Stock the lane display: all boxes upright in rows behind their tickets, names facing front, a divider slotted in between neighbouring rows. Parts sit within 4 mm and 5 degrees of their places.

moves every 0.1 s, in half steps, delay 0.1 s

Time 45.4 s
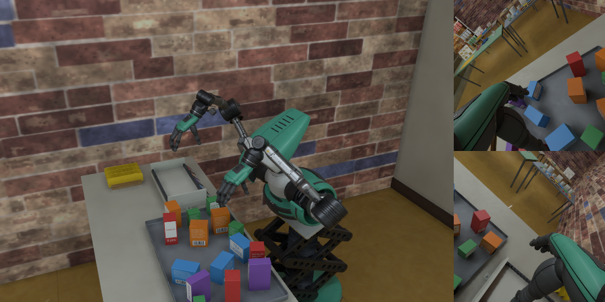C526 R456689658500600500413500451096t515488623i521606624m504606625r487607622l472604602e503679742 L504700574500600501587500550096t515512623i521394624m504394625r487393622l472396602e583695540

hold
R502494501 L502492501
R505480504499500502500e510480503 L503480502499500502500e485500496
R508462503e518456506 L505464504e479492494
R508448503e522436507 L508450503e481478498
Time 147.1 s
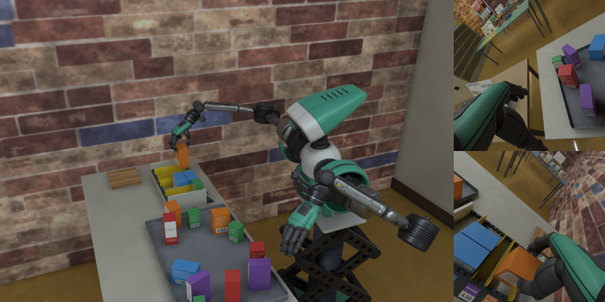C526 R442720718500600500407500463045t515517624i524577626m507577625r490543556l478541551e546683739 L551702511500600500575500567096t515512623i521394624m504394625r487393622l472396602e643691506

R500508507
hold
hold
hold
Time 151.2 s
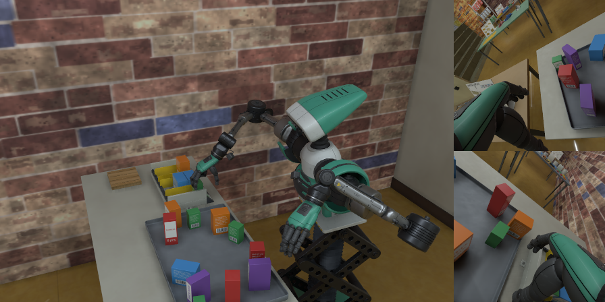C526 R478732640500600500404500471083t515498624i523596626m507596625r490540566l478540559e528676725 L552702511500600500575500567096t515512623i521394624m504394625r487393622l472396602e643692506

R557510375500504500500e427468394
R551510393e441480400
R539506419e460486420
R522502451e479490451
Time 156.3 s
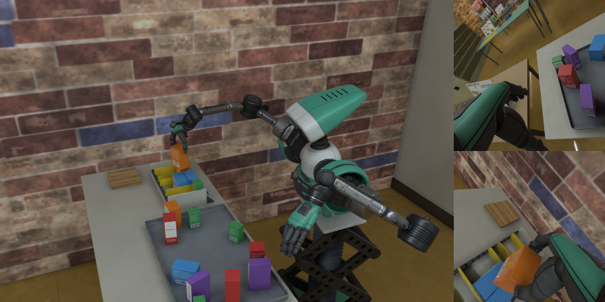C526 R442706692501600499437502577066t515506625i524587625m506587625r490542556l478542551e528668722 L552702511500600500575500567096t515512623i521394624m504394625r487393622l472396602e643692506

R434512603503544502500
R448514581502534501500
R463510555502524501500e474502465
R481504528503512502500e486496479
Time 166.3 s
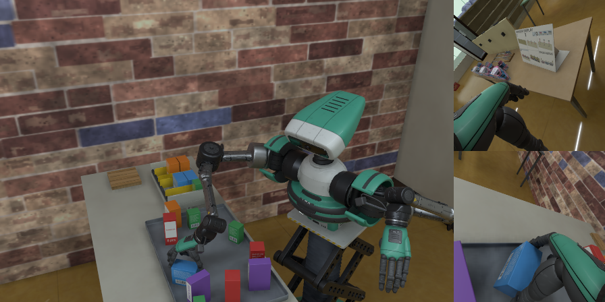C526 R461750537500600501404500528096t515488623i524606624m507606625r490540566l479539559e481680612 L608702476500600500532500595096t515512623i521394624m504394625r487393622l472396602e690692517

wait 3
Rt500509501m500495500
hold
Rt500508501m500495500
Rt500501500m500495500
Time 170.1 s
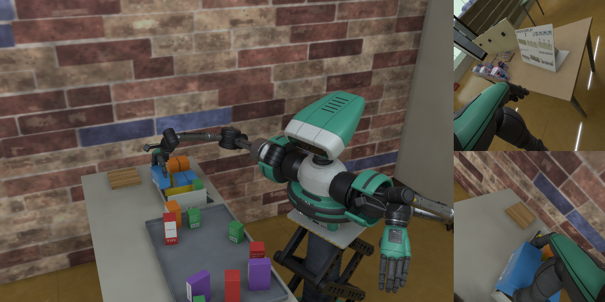C526 R426719663500600499451501587087t515499624i524603625m506599625r490542556l478542551e506698690 L608702476500600500532500595096t515512623i521394624m504394625r487393622l472396602e690692517

R519510585503522500500
R512506550503514500500
R505500519
hold
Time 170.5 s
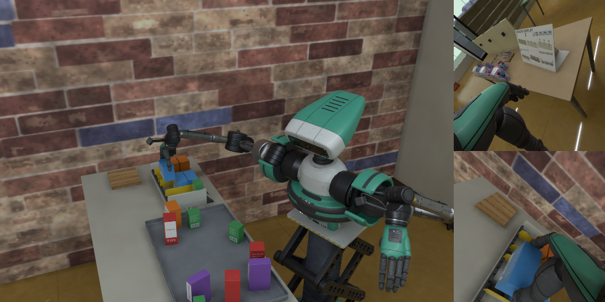C526 R429722678500600500463500593087t515499624i524603625m506599625r490542556l478542551e510701692 L608702476500600500532500595096t515512623i521394624m504394625r487393622l472396602e690692517

hold
hold
hold
R504502498499500504500
R506506495500500507500
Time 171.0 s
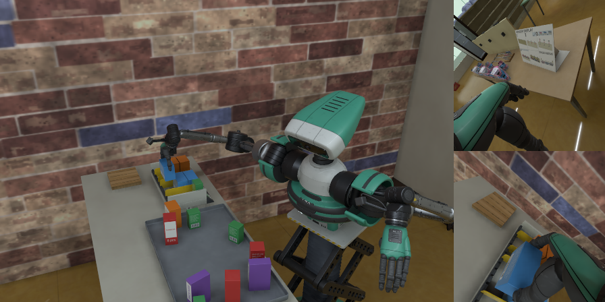C526 R429722678500600500463500593087t515499624i524603625m506599625r490542556l478542551e510701693 L608702476500600500532500595096t515512623i521394624m504394625r487393622l472396602e690692517

R506506495500500507500t501519501i499493502r500501499
R504508498498500506500
R504524501
R506544502
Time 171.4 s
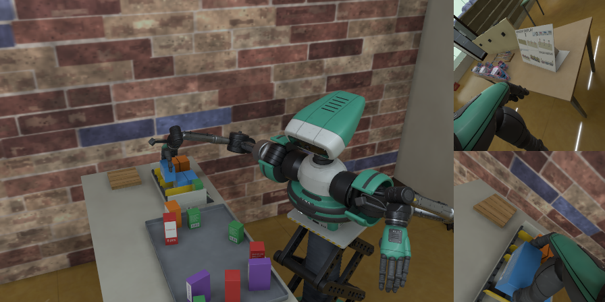C526 R430723678495600499463499593088t515499624i523604625m506599625r490543556l478542551e513703694 L608702476500600500532500595096t515512623i521394624m504394625r487393622l472396602e690692517

R509560502
R512564504e524524508
R510560503
R504552501
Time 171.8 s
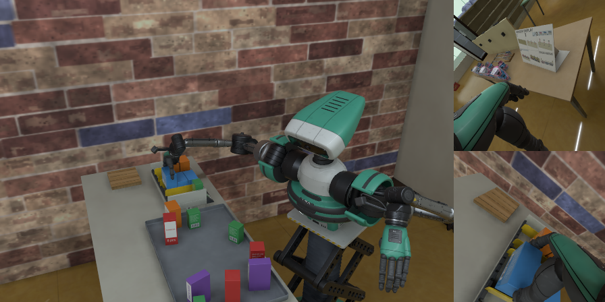C526 R432736678495600499463499593088t515499624i523604625m506599625r490543556l478542551e517707695 L608702476500600500532500595096t515512623i521394624m504394625r487393622l472396602e690692517

R500542500
R498534499
R498518499
hold
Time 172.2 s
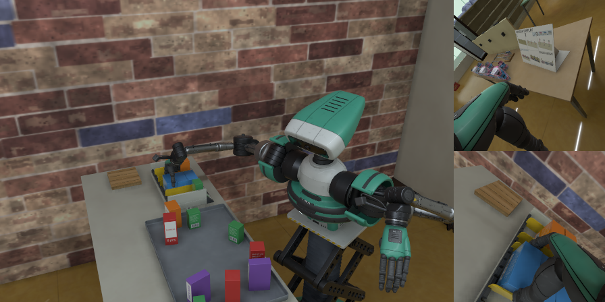C526 R432743678495600499463499593088t515499624i523604625m506599625r490543556l478542551e518708696 L608702476500600500532500595096t515512623i521394624m504394625r487393622l472396602e690692517

hold
hold
R499498502
R498496503500498500500
R498500503
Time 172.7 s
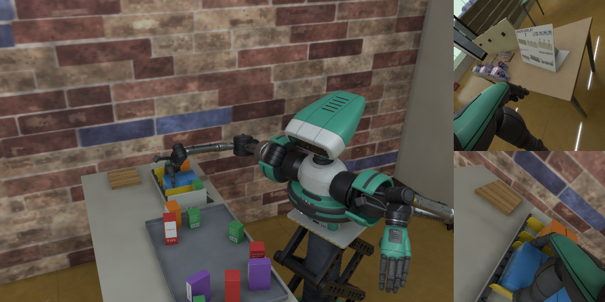C526 R432744678495600499463499593088t515499624i523603625m506599625r490543556l478542551e518707696 L608702476500600500532500595096t515512623i521394624m504394625r487393622l472396602e690692517

R500502500500498500500
R501502498
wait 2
R500502500t500510501i500497501m500494500
Rt501500500i501500500m500500501
R500500500t500499500i500501500m500501500
R500498500t500499500i500501500m500501500
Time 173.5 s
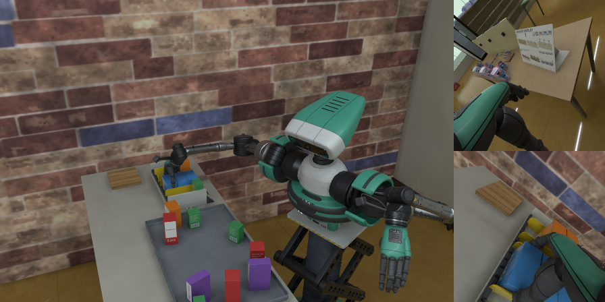C526 R432744679495600500462499593091t515497624i524605625m506600626r490543556l478542551e518707696 L608702476500600500532500595096t515512623i521394624m504394625r487393622l472396602e690692517

R500490500t500499500m500502500
R502478501m500501500
R502464497
R501454488500496500500m500499500
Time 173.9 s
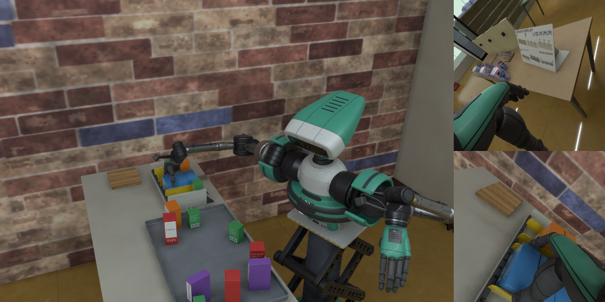C526 R432741679495600499462499593092t515496624i524604625m506602626r490543556l478542551e518707696 L608702476500600500532500595096t515512623i521394624m504394625r487393622l472396602e690692517

R499462462500484500500t500497501i500501500r500499502l500499501e485494494
R499474429503472500500t500497500i500499500r500498506l501498505e483496492
R503482394503458500500r500498506l500499503
R507482372503448500500t500499500i500497500r500498504l501498505
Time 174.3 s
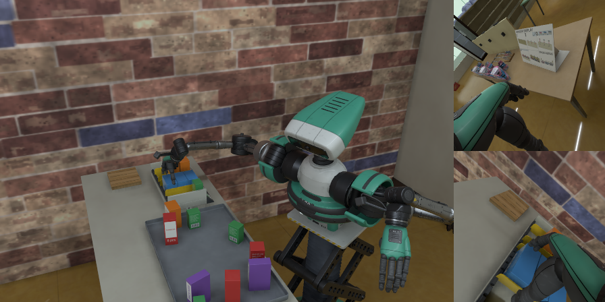C526 R432734669495600500450498587094t515493624i524603625m506601626r490541560l478541554e516706695 L608702476500600500532500595096t515512623i521394624m504394625r487393622l472396602e690692517

R511482363501444498500r500500504l500500503
R515482361501442498500i500499500
R519482359501440498500r500500502l500500502
R524482360501440498500r500500502
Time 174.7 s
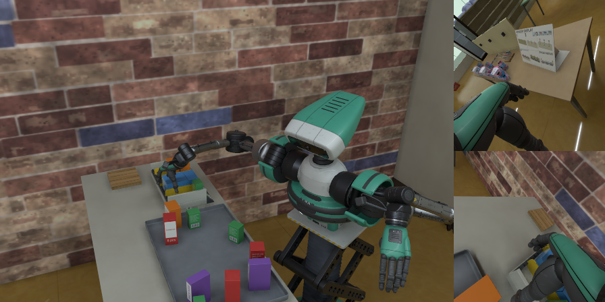C526 R434730637496600500417497556094t515492624i524601625m506601626r490540564l478540558e507699691 L608702476500600500532500595096t515512623i521394624m504394625r487393622l472396602e690692517

R528482361501440498500
R531486363501438498500l501500501
R537488365501438498500
R543492364500438497500l501499501
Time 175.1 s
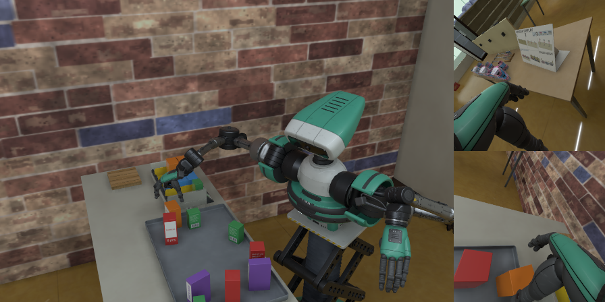C526 R440727609497600501402497517094t515492624i524601625m506601626r490540566l479540559e499691684 L608702476500600500532500595096t515512623i521394624m504394625r487393622l472396602e690692517

R547494365498438499500e461460453
R549496366498438499500e463454449 Le502496504
R555498368500438500500e465450443
R560500372501438498500
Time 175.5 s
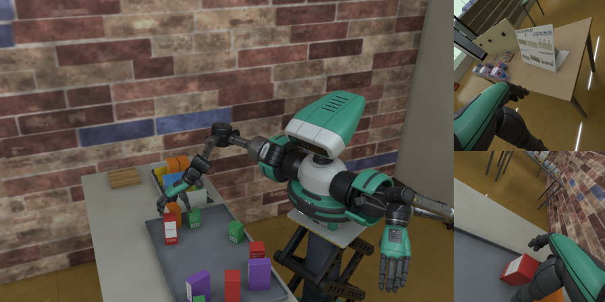C526 R449727586498600500402498479094t515492624i524601625m506601626r490540566l479539560e492685676 L608702476500600500532500595096t515512623i521394624m504394625r487393622l472396602e690691517

R566500374500438497500
R568498374498438499500
R573498377498438499500e475462423
R576498380498438499500e479464419
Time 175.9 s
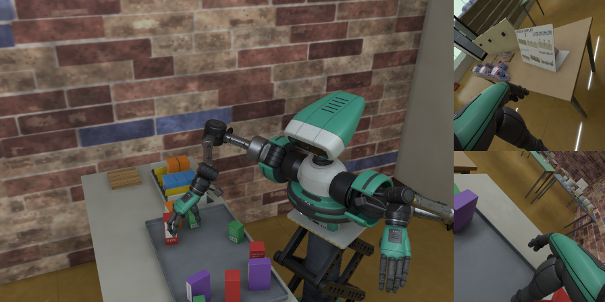C526 R462727560498600501420499440094t515492624i524601625m506601626r490540566l479539560e486676662 L608702476500600500532500595096t515512623i521394624m504394625r487393622l472396602e690692517

R580500382497440498500e484468415
R584500386498440496500
R587500388500440497500
R591500391498442499500
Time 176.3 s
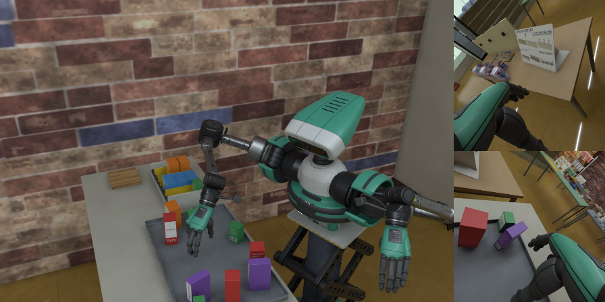C526 R478727536499600501452501412094t515492624i524601625m506601626r490540566l479539560e482669644 L608702476500600500532500595096t515512623i521394624m504394625r487393622l472396602e690692517

R591504396497444498500e499500406
R587506405497448498500e505502408
R571504426497458498500e507506425
R550504448497470500500e507508445
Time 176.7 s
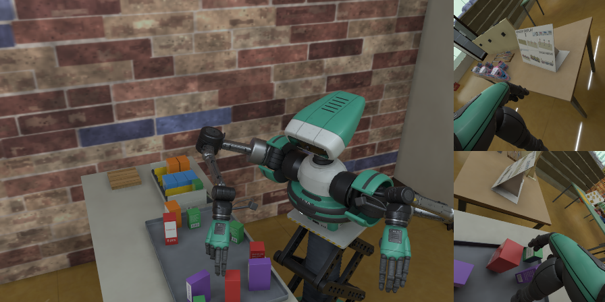C526 R498728515500600501491501400094t515492624i524601625m506601626r490540566l479539560e482669621 L608702476500600500532500595096t515512623i521394624m504394625r487393622l472396602e690691517

R525502474
R507500490498494499500
hold
R500498500498500499500
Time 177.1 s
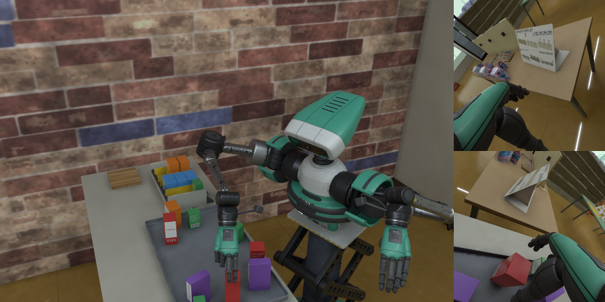C526 R501728511500600500499500400094t515492624i524601625m506601626r490540566l479539560e482670617 L608702476500600500532500595096t515512623i521394624m504394625r487393622l472396602e690691517

R500498500
hold
hold
hold
R501520498t500506500i500493500m500495499
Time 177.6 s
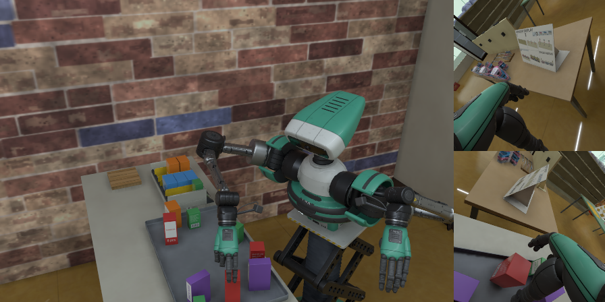C526 R501728511500600500498500400094t515492624i524601625m506601626r490540566l479539560e482670617 L608702476500600500532500595096t515512623i521394624m504394625r487393622l472396602e690691517

R502538497502500501500t500512500i500488500m500490499
R502548497t500512500i500488500m500488500
R501540498t500506500i500495500m500494500
R500526500t500505500i500496500m500495500
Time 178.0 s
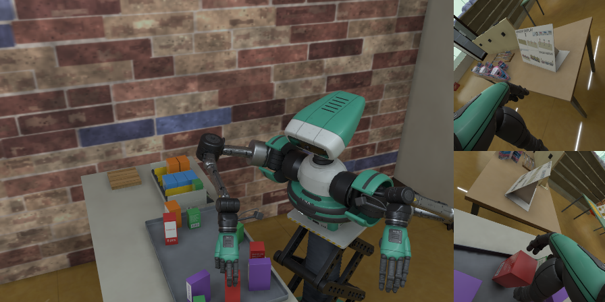C526 R501736510500600501498501400069t515505624i523588625m506589625r490540566l479539560e482673616 L608702476500600500532500595096t515512623i521394624m504394625r487393622l472396602e690691517

Rt500504500m500499500
Rt500510500i500495500m500496500r500500498l500501498
Rt500501500i500499500m500499500r501500500l500501500
Rm500499500r500500501
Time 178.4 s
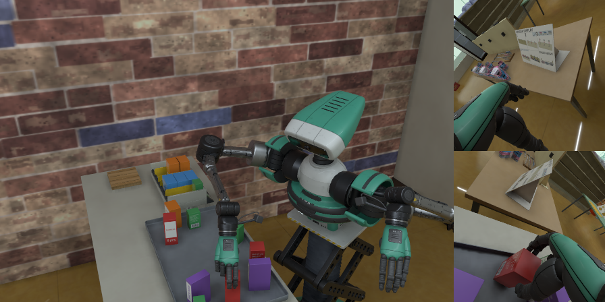C526 R501737510500600501498501400059t515511624i523584625m506586625r490540565l479539559e481673615 L608702476500600500532500595096t515512623i521394624m504394625r487393622l472396602e690691517

Rr500500501l500500501
Rt500504500i500495500m500495500
hold
Ri500495500m500495500
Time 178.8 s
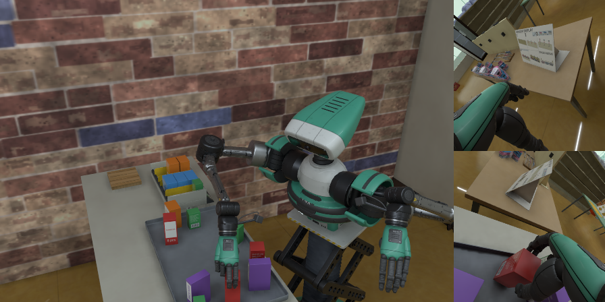C526 R501737510500600501498501400057t515511624i523582625m506584625r490540566l479540560e481673615 L608702476500600500532500595096t515512623i521394624m504394625r487393622l472396602e690691517

Rt500504500i500495500m501495500
Rt500504500i501500500m501495500
Rt500504500i500501500m500495500
Rt500502500i500498500m500499500
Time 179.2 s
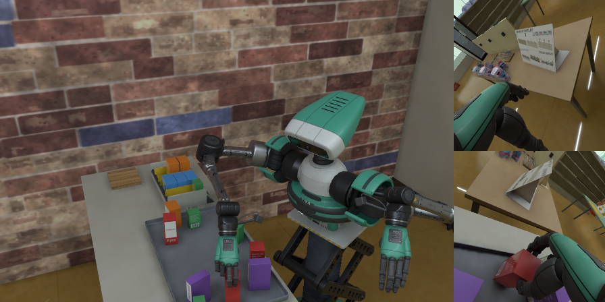C526 R501737510500600501498501400049t515515625i524579625m507579625r490540566l479540560e481673615 L608702476500600500532500595096t515512623i521394624m504394625r487393622l472396602e690691517

Rt500508499i499494500m500496499r500500498l500500499
Rt501515498i499491499m500493498r500500497l500500497
Rt501517497m500492498r500500497l501500497
R499486502t501518497i499490499m499490498r500500497
R495462504500502500500r500500497l501501498e502480507
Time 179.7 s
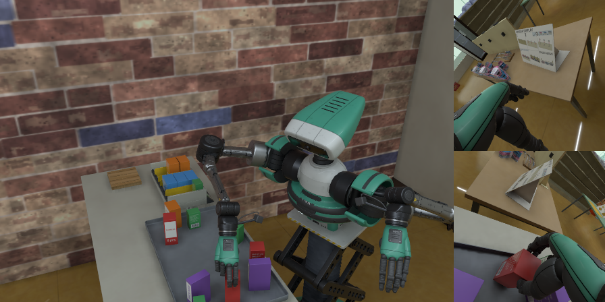C526 R501737510500600501498501400046t515517624i523578625m507578625r490540563l479540557e481673616 L608702476500600500532500595096t515512623i521394624m504394625r487393622l472396602e690691517

R486428509500504500500r500500497l500500498e505466519
R475398516500508500500m500491498r500500497l500500498
R467380523500510500500r500500497l500500498
R466378525500512500500
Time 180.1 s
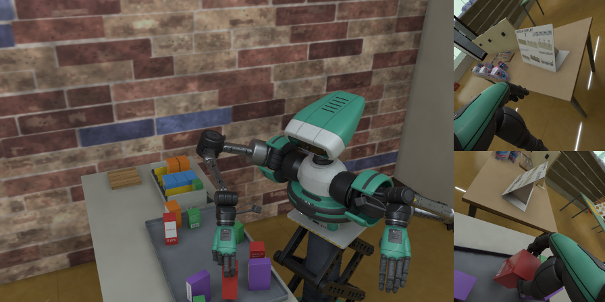C526 R498722513500600500494500400046t515516624i523577626m506577625r490540560l479540554e482667621 L608702476500600500532500595096t515512623i521394624m504394625r487393622l472396602e690691517

R462396527500514500500r500501498l500501498e509466532
R457424530500514500500
R441452545500520500500
R419474564500528500500r499501499l500501499
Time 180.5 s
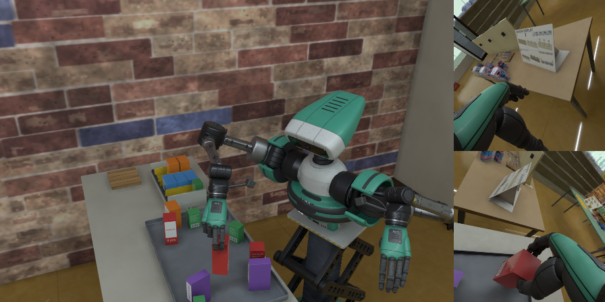C526 R491705518500600500486500401046t515516624i523577626m506577625r490541558l479541552e483662626 L608702476500600500532500595096t515512623i521394624m504394625r487393622l472396602e690691517

R404486580502534501500e499504574
R398492588502538501500e501510578
R400494592500540500500r500501499e503514575
R403496595500540500500e506518572
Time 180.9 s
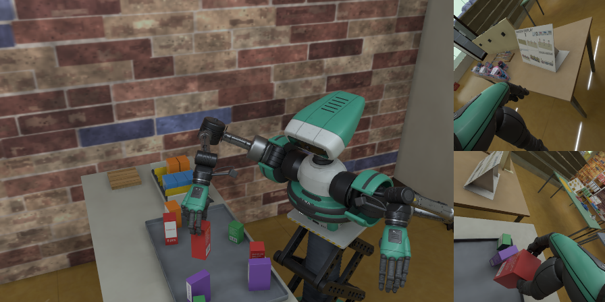C526 R473701533500600500464500407046t515516624i523577626m506577625r490541557l478542551e483664640 L608702476500600500532500595096t515512623i521394624m504394625r487393622l472396602e690691517

R405496599502542501500e510518570
R408496601502542501500e510524566
R413494605502542501500e513524562
R418494608502544501500e515524559
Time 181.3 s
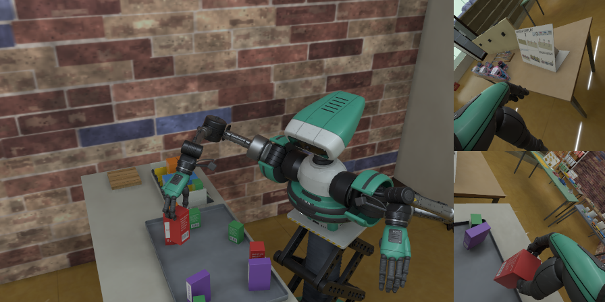C526 R451701556500600500436500423046t515516624i523577626m506577625r490542556l478542551e485669658 L608702476500600500532500595096t515512623i521394624m504394625r487393622l472396602e690691517

R423494612502544501500e518526559
R426496614502544501500e519528555
R430496618502546501500e518532549
R436496620502546501500e521534549
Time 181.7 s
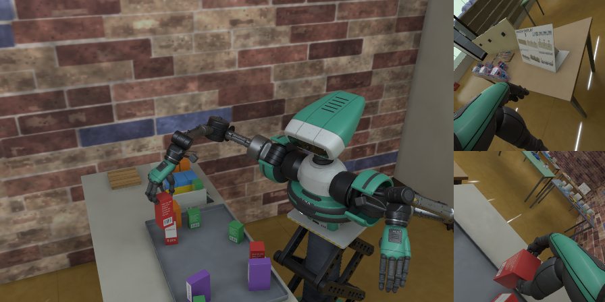C526 R436700579500600500416500446046t515516624i523577626m506577625r490542556l478542551e489675669 L608702476500600500532500595096t515512623i521394624m504394625r487393622l472396602e690691517

R441498624502546501500e522532544
R447496626502546501500e523532543
R455496629502546501500e524532538
R461496631502546501500
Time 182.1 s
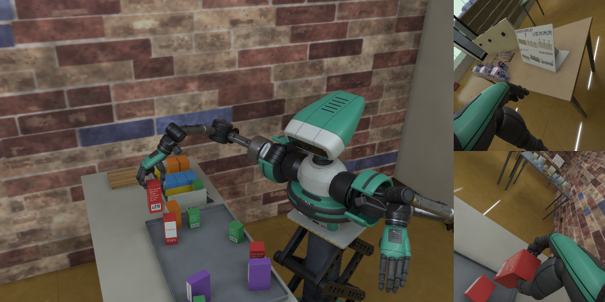C526 R426700601500600500404500472046t515516624i523577626m506577625r490542556l478542551e493681676 L608702476500600500532500595096t515512623i521394624m504394625r487393622l472396602e690692517

R467496633502548501500
R473496635502548501500
R477496636502546501500
R484496636502546501500
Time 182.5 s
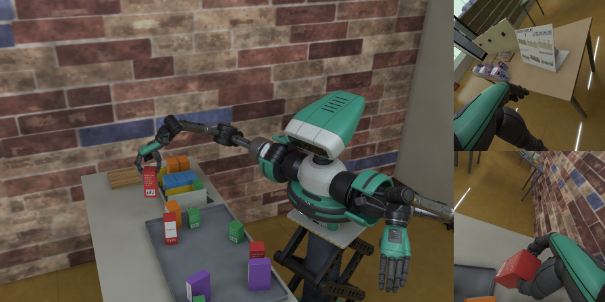C526 R418700631500600499400500509046t515516624i523577626m506577625r490542556l478542551e499690684 L608702476500600500532500595096t515512623i521394624m504394625r487393622l472396602e690691517

R492496637503546500500
R499494637503544500500t500518497i500491499r500501500
R504496636502544501500
R509496637502544501500
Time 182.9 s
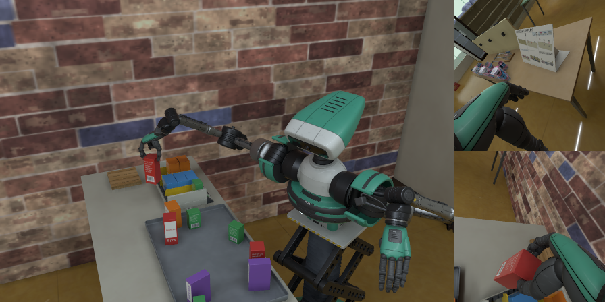C526 R417700659500600500408500539046t515516624i524577626m506577625r490543556l478542551e504695689 L608702476500600500532500595096t515512623i521394624m504394625r487393622l472396602e690691517

R514496636502544501500
R520494636503542500500
R524494637503542500500e514518508
R528494635503540500500e511518506
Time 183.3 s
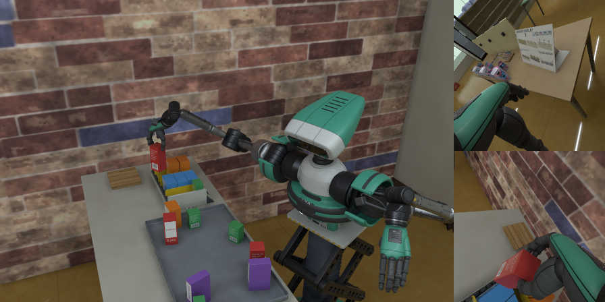C526 R420700684500600499422500562046t514516624i524577626m506578625r490543556l478542551e508698691 L608702476500600500532500595096t515512623i521394624m504394625r487393622l472396602e690691517

R532496633502540501500
R538500632502540501500
R540502629503538500500
R542506623503536500500
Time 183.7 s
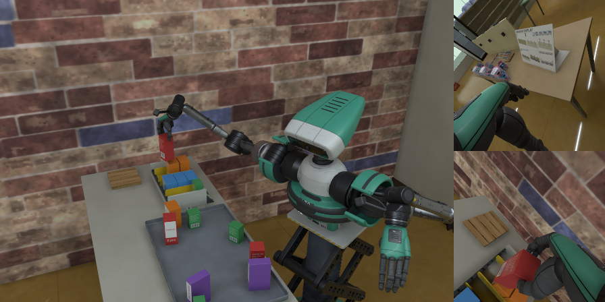C526 R427701711499600499442500582046t514516624i524577626m506578625r490543556l478542551e511702693 L608702476500600500532500595096t515512623i521394624m504394625r487393622l472396602e690692517

R537506603503530500500
R529504577503522500500
R518500546503514500500e501504498
R507498520
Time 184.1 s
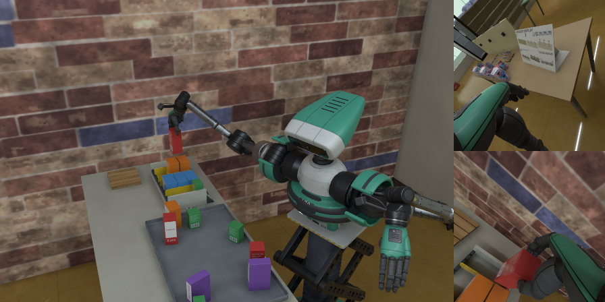C526 R435703733500600499462501592046t514516624i524577626m506578625r490543556l478542551e513702694 L608702476500600500532500595096t515512623i521394624m504394625r487393622l472396602e690691517

hold
Rt502518497i499491498
hold
hold
